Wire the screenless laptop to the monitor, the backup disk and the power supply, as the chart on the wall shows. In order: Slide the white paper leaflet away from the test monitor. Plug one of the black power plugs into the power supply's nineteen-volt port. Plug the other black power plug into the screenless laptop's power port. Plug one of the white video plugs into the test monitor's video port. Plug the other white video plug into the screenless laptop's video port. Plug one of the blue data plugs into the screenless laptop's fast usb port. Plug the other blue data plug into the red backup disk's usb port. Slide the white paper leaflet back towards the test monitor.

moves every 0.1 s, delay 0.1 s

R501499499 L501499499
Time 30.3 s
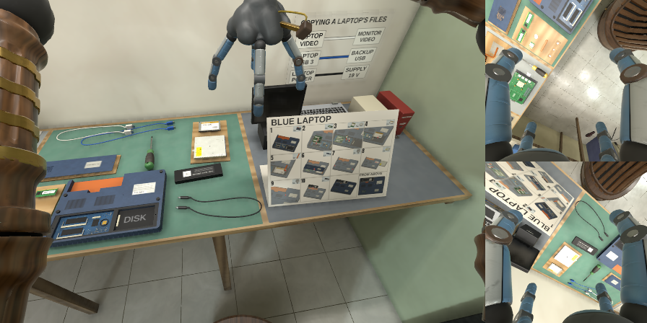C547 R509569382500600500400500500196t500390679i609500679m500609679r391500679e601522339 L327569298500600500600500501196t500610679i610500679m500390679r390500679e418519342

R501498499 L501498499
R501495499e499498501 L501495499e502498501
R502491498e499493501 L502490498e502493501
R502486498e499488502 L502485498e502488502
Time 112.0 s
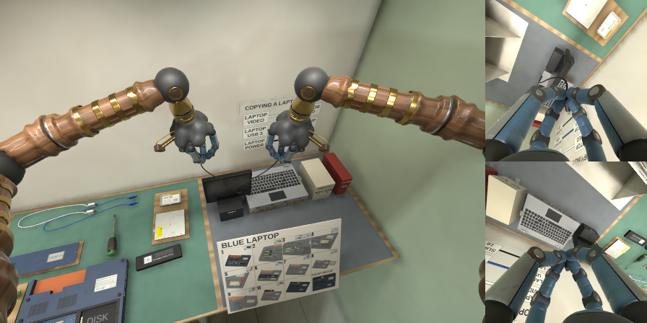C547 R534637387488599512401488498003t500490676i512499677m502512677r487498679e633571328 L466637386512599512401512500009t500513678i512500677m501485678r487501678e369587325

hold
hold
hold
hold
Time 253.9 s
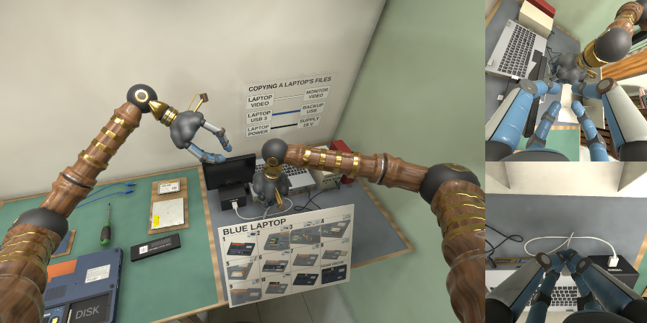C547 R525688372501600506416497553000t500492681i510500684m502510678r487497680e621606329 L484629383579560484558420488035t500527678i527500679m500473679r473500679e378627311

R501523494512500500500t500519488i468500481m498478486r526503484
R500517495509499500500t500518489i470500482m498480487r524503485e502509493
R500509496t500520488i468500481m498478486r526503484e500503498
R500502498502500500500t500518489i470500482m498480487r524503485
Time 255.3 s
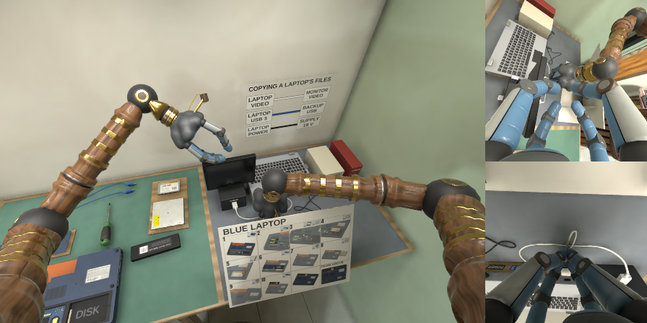C547 R526700370501597524415489552000t500491681i510500684m502510679r487496680e623613324 L484629383579560484558420488035t500527678i527500679m500473679r473500679e378627312

R498498504501500500500
R498498505502499500500
R498498505
R499500504501500501500
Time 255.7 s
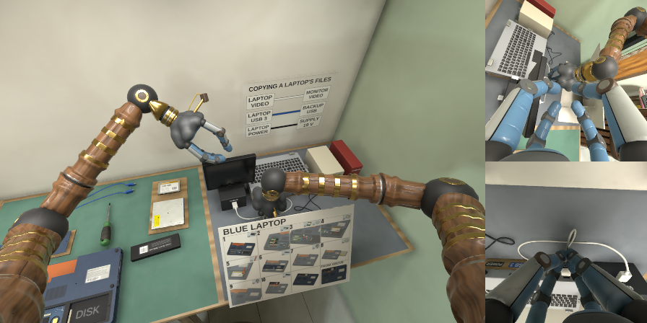C547 R525700372501597525415488551000t500491681i510500684m502510679r487496680e622612325 L484629383579560484558420488035t500527678i527500679m500473679r473500679e378627312

R500501504
R500502503
R499501502
R499501502
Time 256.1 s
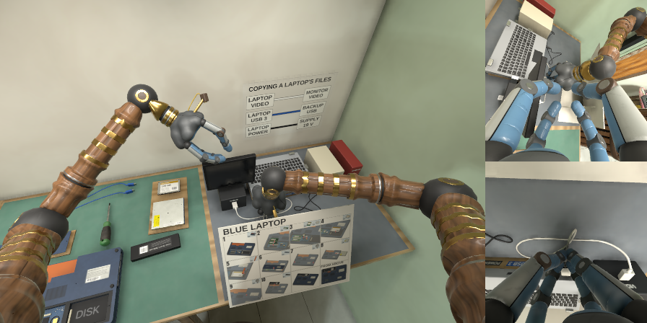C547 R525700374501597525415487551000t500491681i510500684m502510679r487496680e622613325 L484629383579560484558420488035t500527678i527500679m500473679r473500679e378627312

R499501504t500515492i475500487m498485491r519504489
R499501504t500517490i472500484m498482489r522504487
R499500504t500519489i469500482m498479487r525504485
R499499505t500521487i466500479m498476484r528504482
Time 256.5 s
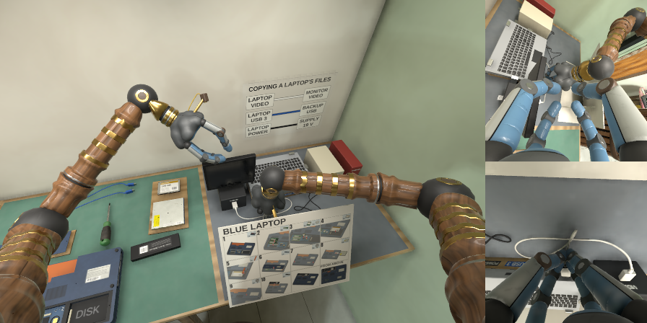C547 R524701375501597525415487551000t500491681i510500684m502510678r487496680e621613326 L484629383579560484558420488035t500527678i527500679m500473679r473500679e378627312

R499498506t500523485i463500476m498474482r530504479
Rt500525484i460500474m498471480r533504478
hold
Rr532504478
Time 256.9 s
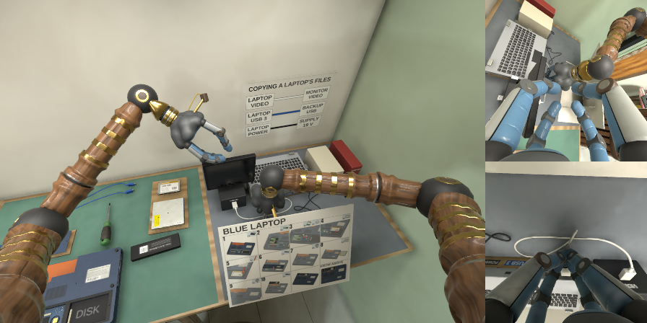C547 R524701376501597525415487551000t500492681i510500684m502510678r488496680e620613326 L484629383579560484558420488035t500527678i527500679m500473679r473500679e378627312

hold
Rm498472480
R499499506
R498499508
R498499510501500500500
R498499509
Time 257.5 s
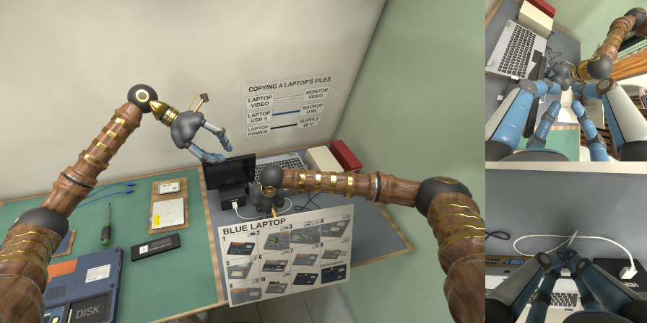C547 R523701377501597525415487551000t500492681i510500684m502509678r488496680e620613327 L484629383579560484558420488035t500527678i527500679m500473679r473500679e378627312

R499499511
R499499512
hold
R499500511 L500501501
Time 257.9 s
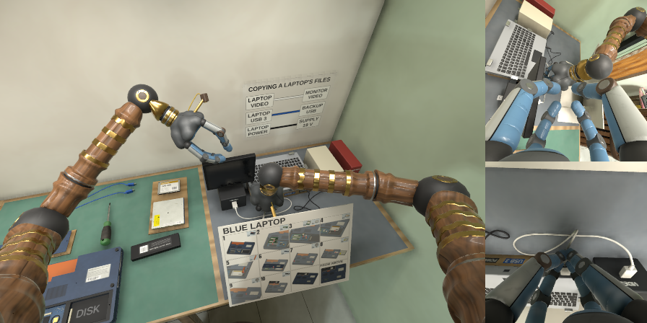C547 R523700379501597525415488551000t500491681i511499684m502509678r488495680e619613328 L484629384579560484558420488035t500527678i527500679m500473679r473500679e378627313

hold
hold
R500500507
R501500504e500497501
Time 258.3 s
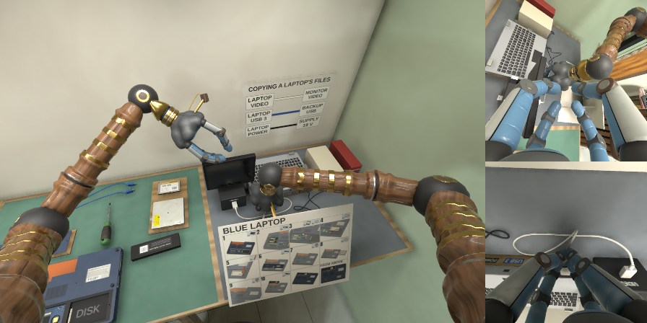C547 R523700378501597525415488551000t500491681i511499684m502509678r488495680e619613328 L484629384579560484558420488035t500527678i527500679m500473679r473500679e378627313

R501500501
R502500499
R502500497
R502500496
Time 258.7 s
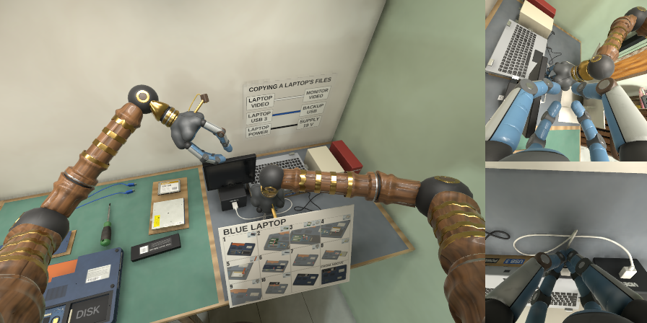C547 R524701377501597526415487551000t500492681i511500684m502509678r488496680e620613326 L484630383579560484558420488035t500527678i527500679m500473679r473500679e379627312

R501500496
Rt500519488i468500480m498479486r525503484
Rt500520487i466500479m498477485r527503482
R501499497t500522486i463500476m498474483r530503480
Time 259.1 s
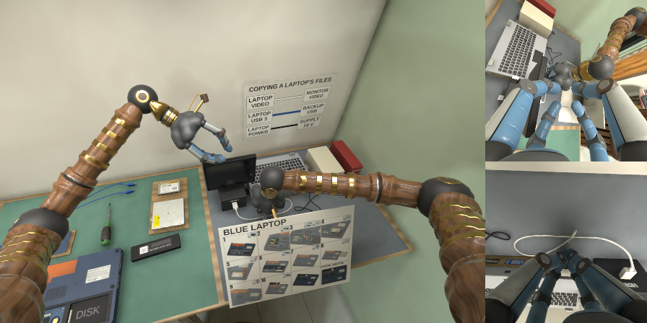C547 R524701376501597526415487551000t500492680i511501684m502510678r487497680e621613326 L484630383579560484558420488035t500527678i527500679m500473679r473500679e379627311

Rt500524484i460499473m498471480r533503477
hold
hold
R500500499t500523485i461499474m498472481r532502478
R500500500t500513490i473499482m498482487r521502485
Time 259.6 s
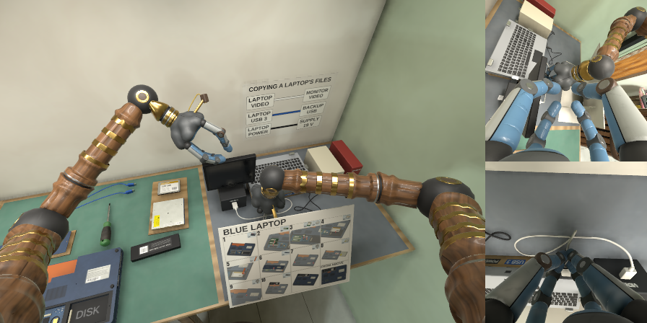C547 R524701376501597526415487551000t500493680i511501684m502510678r487498680e621613325 L484630383579560484558420488035t500527678i527500679m500473679r473500679e378627311

Rt500493496i499499493m498503496r500503494
R501499498t500481499i520499498m498518500r485503498
R501499497t500478502i521500496m498521503r483503500
R501499496t500482502i521500498m498521504r484502502
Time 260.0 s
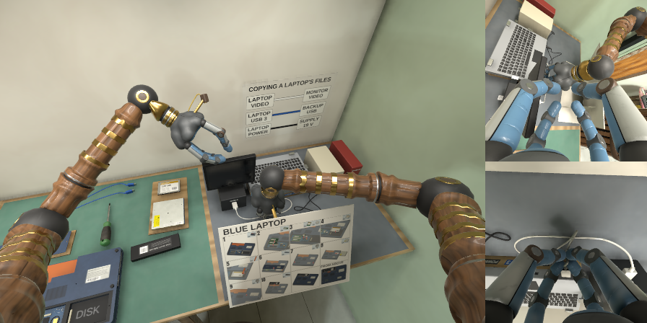C547 R524701376501597526415487551017t500481678i517500680m501518676r481499676e621613326 L484630383579560484558420488035t500527678i527500679m500473679r473500679e378627311

R501499497t500493500i508500499m498515503r488502502
R501500497t500499499i502500500m499505501r496501501
Rt500501500i499500501m500498500r501500501
R500499498m501495500
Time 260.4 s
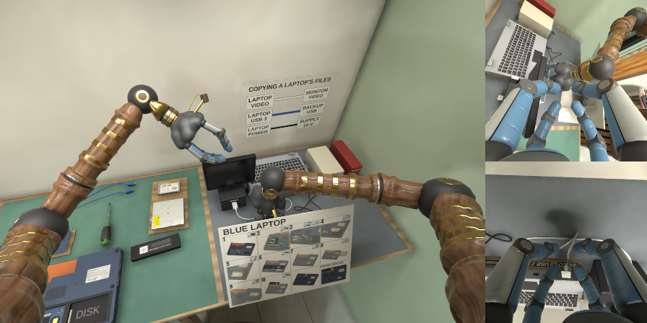C547 R524701375501597526415487551046t500470679i531500679m499534679r468500679e621613325 L484630383579560484558420488035t500527678i527500679m500473679r473500679e378627312

Ri499500500
hold
R500499499t500503500i497500500m500497500r504500500 L500499497501501500500t500498500i498500500m500502500r502500500
R500495499t500503499i497500499m500496498r504500498 L500498492508505501500t500498499i496500498m500505498r504500498
